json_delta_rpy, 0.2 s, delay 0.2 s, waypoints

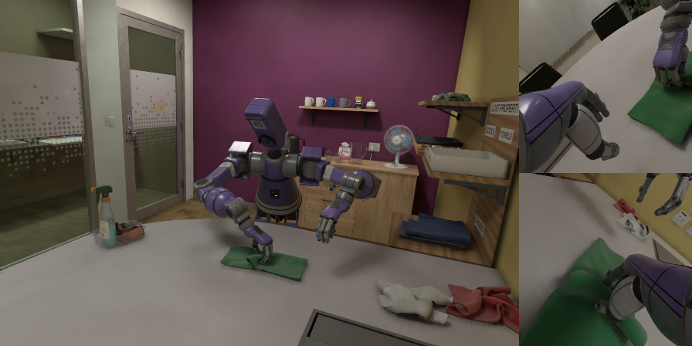R 591 40 19, 1 3 -100, 18 98 3, 5, tips 21 38 123, 27 59 125, 4 57 124, -13 54 122. L 618 272 154, 7 -5 -100, -82 57 -9, 46, tips 15 -16 124, 21 -78 125, 4 -77 126, -13 -78 121. Base. Camera 1693 223 617, -96 -18 -22, -19 98 4

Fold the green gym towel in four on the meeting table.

{"right": {"position": {"x": -0.1, "y": 0.0, "z": 23.1}, "rotation": {"roll": -0.2, "pitch": 0.4, "yaw": 0.7}, "grip": 0.00, "thumb": {"thumb_x": -0.4, "thumb_y": 35.5, "thumb_z": -18.8}, "index": {"index_x": -7.3, "index_y": -25.1, "index_z": -10.6}, "middle": {"middle_x": 0.1, "middle_y": -11.4, "middle_z": -5.1}, "ring": {"ring_x": 0.0, "ring_y": -2.6, "ring_z": 0.0}}, "left": {"position": {"x": 0.2, "y": 0.0, "z": -0.2}, "thumb": {"thumb_x": 0.2, "thumb_y": -0.4, "thumb_z": 0.0}, "index": {"index_x": -0.1, "index_y": 1.6, "index_z": 0.0}, "middle": {"middle_x": 0.0, "middle_y": 0.5, "middle_z": 0.0}, "ring": {"ring_x": 0.1, "ring_y": 0.6, "ring_z": 0.0}}}
